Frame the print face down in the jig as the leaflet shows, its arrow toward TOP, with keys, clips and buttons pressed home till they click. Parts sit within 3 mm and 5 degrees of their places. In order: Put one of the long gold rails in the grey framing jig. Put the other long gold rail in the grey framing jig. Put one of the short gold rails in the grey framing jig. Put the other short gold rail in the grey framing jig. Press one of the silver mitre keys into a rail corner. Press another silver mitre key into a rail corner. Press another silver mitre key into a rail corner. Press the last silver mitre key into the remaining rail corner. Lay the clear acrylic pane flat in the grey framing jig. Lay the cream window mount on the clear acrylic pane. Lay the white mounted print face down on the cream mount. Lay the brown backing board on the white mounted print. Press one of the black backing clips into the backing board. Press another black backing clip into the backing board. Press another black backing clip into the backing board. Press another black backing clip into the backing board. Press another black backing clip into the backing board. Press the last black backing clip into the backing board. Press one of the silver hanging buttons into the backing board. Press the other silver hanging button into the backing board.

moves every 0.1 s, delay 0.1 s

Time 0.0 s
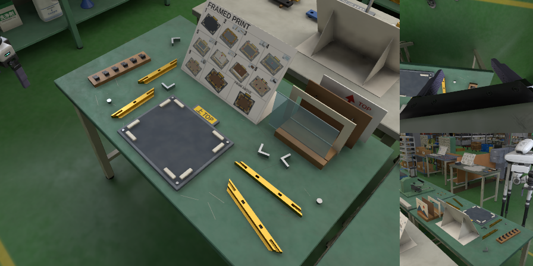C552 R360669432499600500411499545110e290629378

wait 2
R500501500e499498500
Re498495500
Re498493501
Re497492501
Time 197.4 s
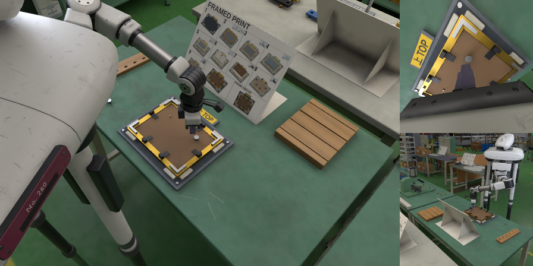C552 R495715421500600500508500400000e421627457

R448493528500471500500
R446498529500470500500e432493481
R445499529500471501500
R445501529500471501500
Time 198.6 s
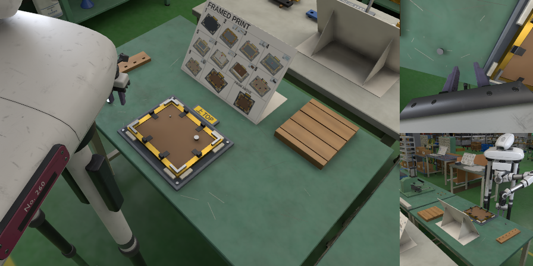C552 R425716453501600500598499481034e353618420

R474521506500486501500
R488514503
R496505501
R500500500501500500500
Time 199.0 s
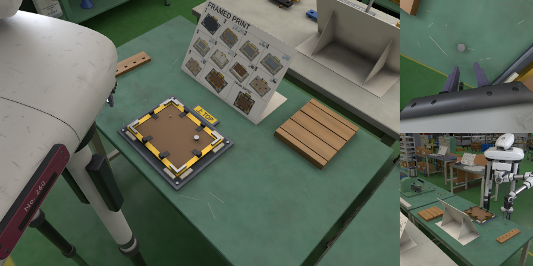C552 R415722455500600500600500498034e347621413

hold
R501500500500500500500
hold
R500501501
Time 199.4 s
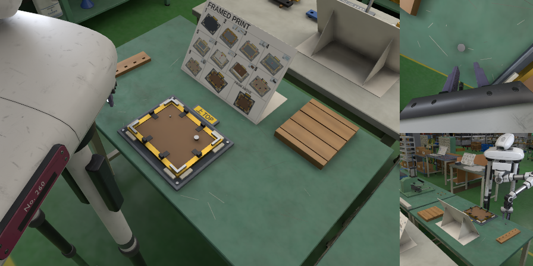C552 R415722455500600500600500498034e347621413

R500502510
R500505519
R500509524
R499513523
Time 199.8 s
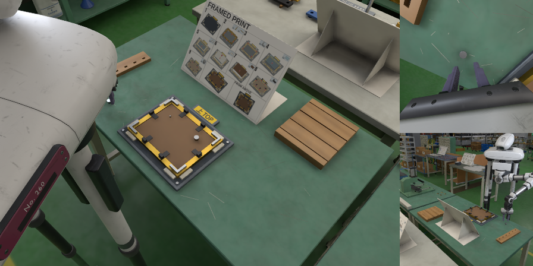C552 R415724460500600500600500498034e348622416

R500515515
R500514506
R500509501
hold
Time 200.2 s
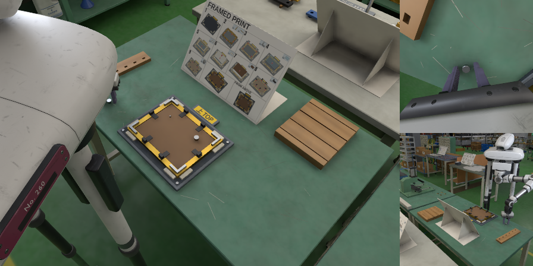C552 R415730465500600500600500498034e350627420

hold
R500499500500500500466
hold
hold
hold
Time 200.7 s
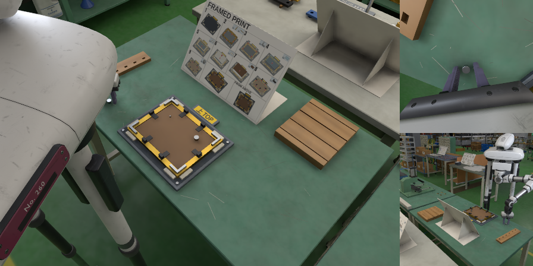C552 R415730465500600500600500498026e350628420

hold
hold
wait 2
R503489499500501500500
R509477496500503500500
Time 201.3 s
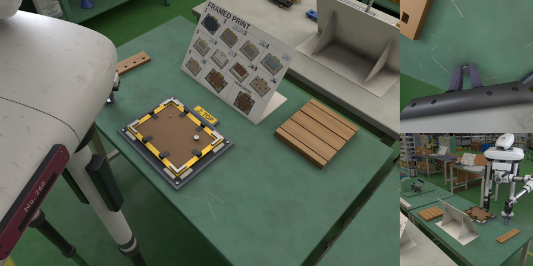C552 R415729465500600500600500498017e350628420

R524472490500509500500
R540474485500515500500
R550478482500518500500
R553482481500519500500
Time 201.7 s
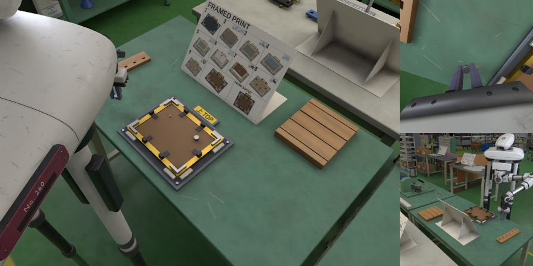C552 R427718461500600500598500483017e353621423

R554485480499520500500
R554487479499521500500
R555489479500521500500
R555491479500520500500
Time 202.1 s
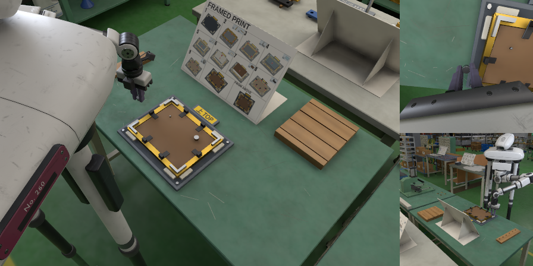C552 R447713454500600500591500458017e366619435

R554494480500520499500
R550500481500518499500
R537509486500513500500
R522515492500508500500
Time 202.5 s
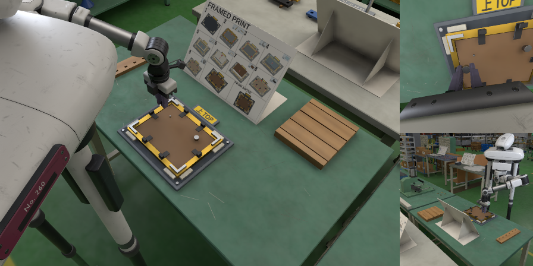C552 R470710445500600500575500434017e386620448

R509512497500504499500
hold
hold
hold
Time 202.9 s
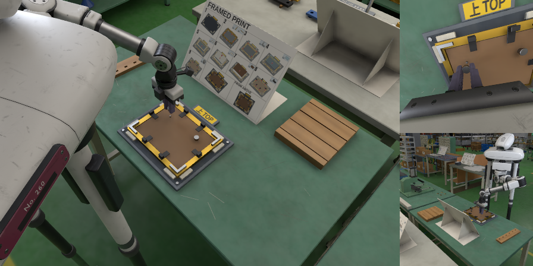C552 R476715443500600500569500428017e392623451

hold
R500508499
R500516498
R500517499
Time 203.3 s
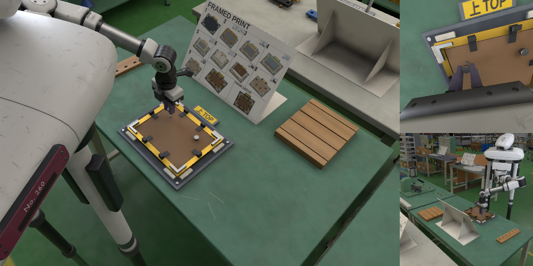C552 R475717443500600500570500428017e392624452

R500512500
R500510500
R500509499
hold
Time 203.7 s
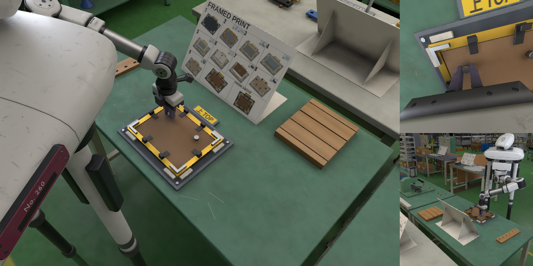C552 R475722443500600500570500428017e393627453

hold
hold
hold
R500503501
R500506501
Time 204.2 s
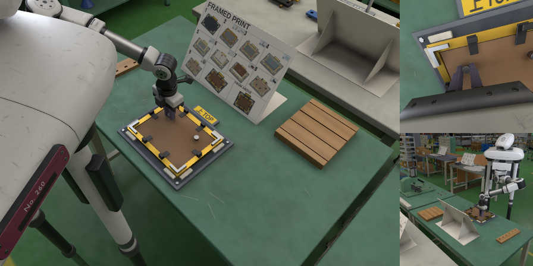C552 R475723443500600500570500428017e394628453

hold
hold
R500500500
R499497500
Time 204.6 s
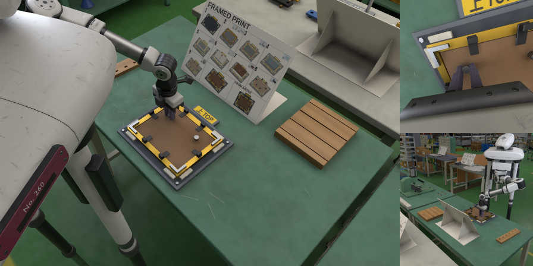C552 R475723443500600500570500428017e394628453

R499496500
hold
hold
R501499500
R501501500499500500511
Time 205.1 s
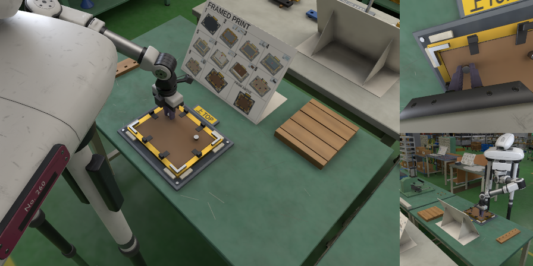C552 R475723443500600500570500428017e393628453

R500501500
hold
hold
hold
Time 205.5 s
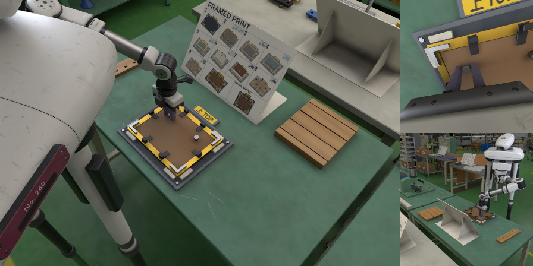C552 R475723443500600500570500428028e393628453

hold
R500488500
R499474498500500500540e494487495
R495461493500500500540e488479491
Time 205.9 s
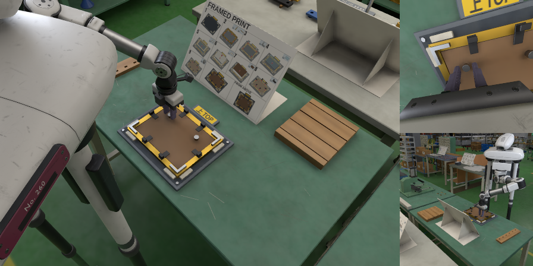C552 R475720443500600500570500428034e393627453

R490455487500500500528e484475487
R488451484
R488452483e480482485
R489461485e480496489
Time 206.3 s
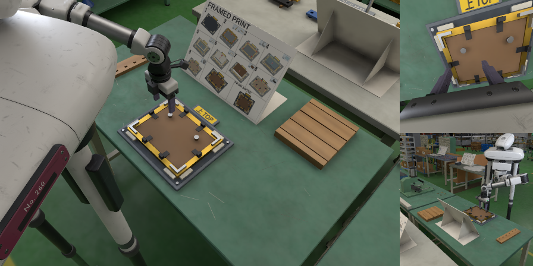C552 R472700437500600500570500428070e387617447

R490473487e485500492
R494486492e492499495
R498495497e498499498
Re500500500
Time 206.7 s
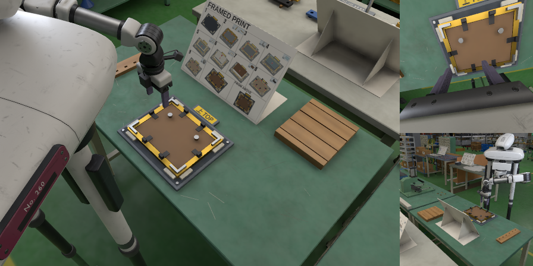C552 R468691433500600500570500428070e380615443

hold
R501502498500500500464
R510510490
R520520480
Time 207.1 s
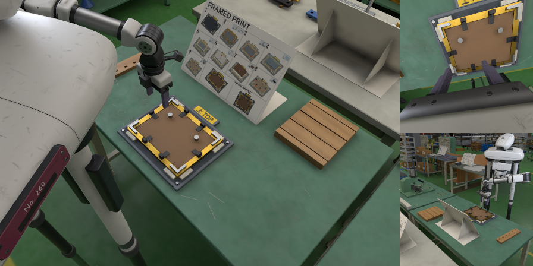C552 R469691432500600500570500428068e380615443

R529529472
R534534467
R536534464500500500500
R535532464e565522517
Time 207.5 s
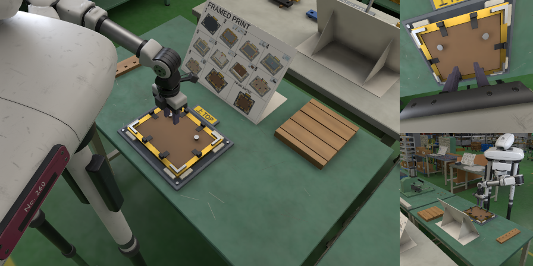C552 R481704420500600500570500428034e398619452

R527529472
R516525483
R506515493
hold
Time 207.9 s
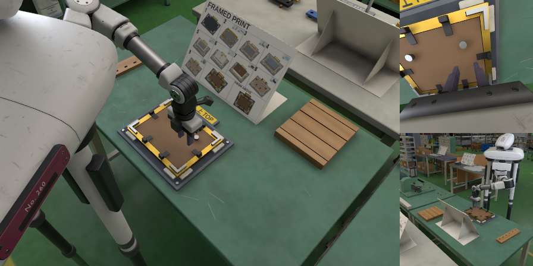C552 R491715410500600500570500428034e420627457

hold
hold
hold
R508502508
R516504515
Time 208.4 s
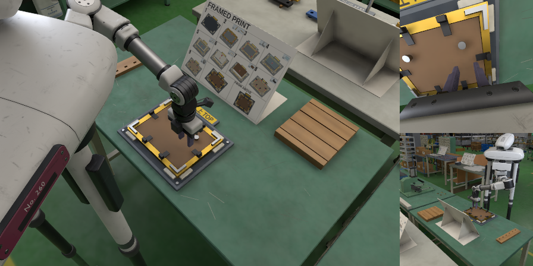C552 R491716410500600500570500428034e421628458

R520508518
R519512517
R512515511
R505515504
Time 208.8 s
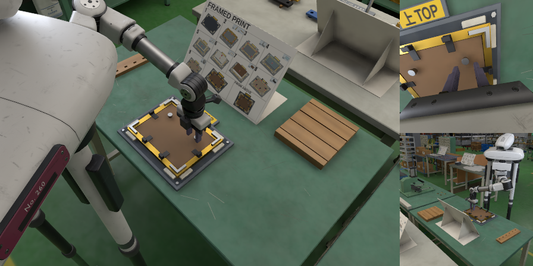C552 R499719417500600500570500428034e424631458

R501509501
R499503500
hold
R500500500500500500466
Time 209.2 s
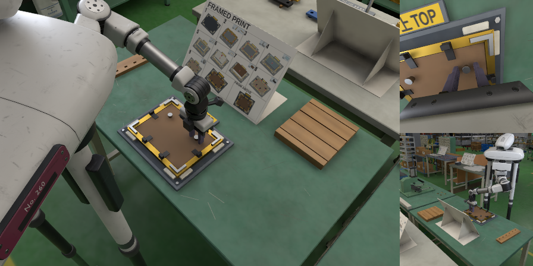C552 R500723418500600500570500428034e426633458

hold
hold
hold
hold
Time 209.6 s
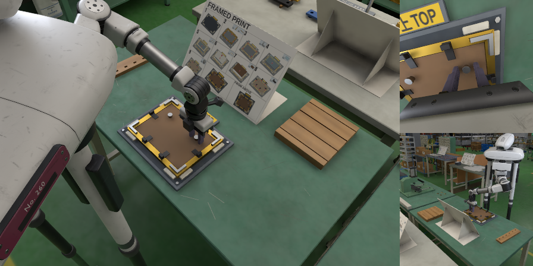C552 R500723418500600500570500428034e426633458

hold
hold
hold
R500498500
R500496500
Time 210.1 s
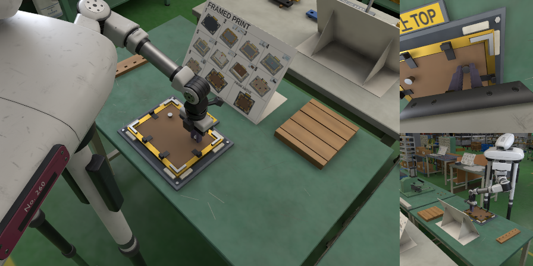C552 R500723418500600500570500428017e426633458

hold
hold
hold
R500500500
R500502500500500501511
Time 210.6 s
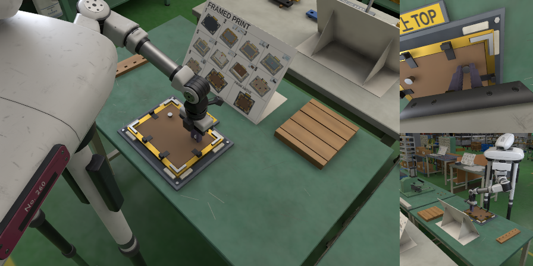C552 R500723418500600500570500428017e426633458

hold
R500501500500500500500
hold
hold
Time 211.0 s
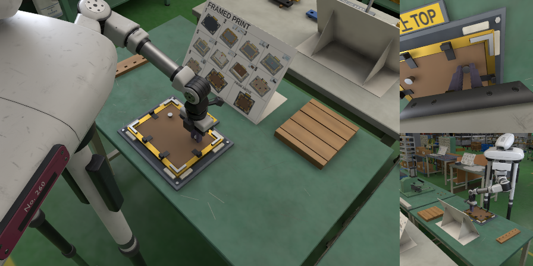C552 R500723418500600500570500428020e426633458

hold
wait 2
R499487500
R498473499500500500540
R492462495500500500540
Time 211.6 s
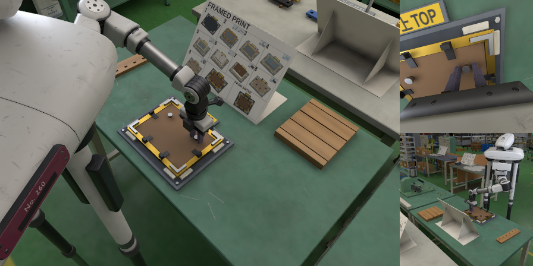C552 R500721418500600500570500428028e425632458

R486455491500500500540
R483451490500500500537
R482452490
R483461490
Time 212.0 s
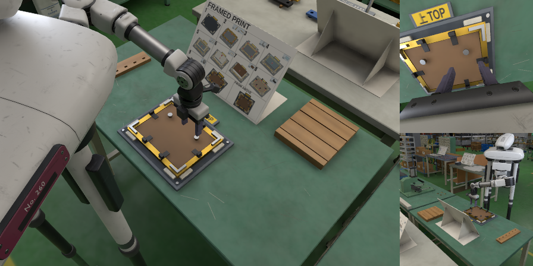C552 R495703415501600500570500428062e418621456

R486472491
R492486495
hold
R500500499
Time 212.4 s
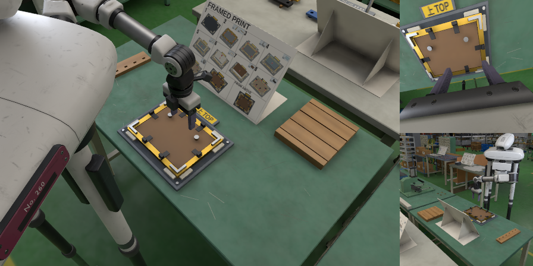C552 R489691411500600500570500428070e412614453

hold
R500500500
hold
hold
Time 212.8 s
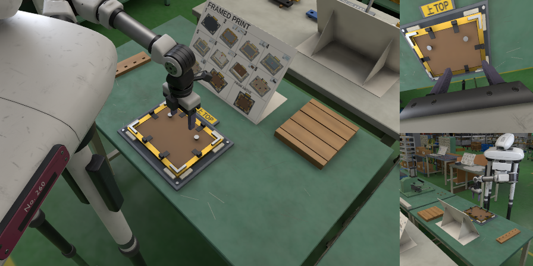C552 R489691411500600500570500428070e412614453

hold
hold
hold
hold
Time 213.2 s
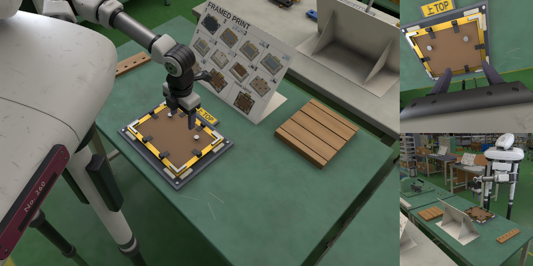C552 R489691411500600500570500428070e412614453

hold
hold
hold
hold
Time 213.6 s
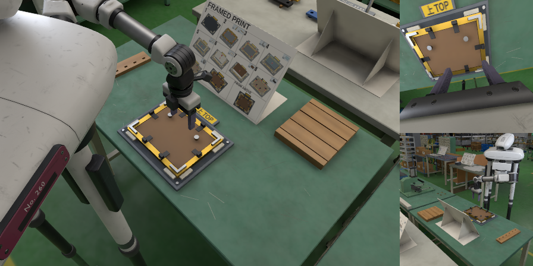C552 R489691411500600500570500428070e412614453

done
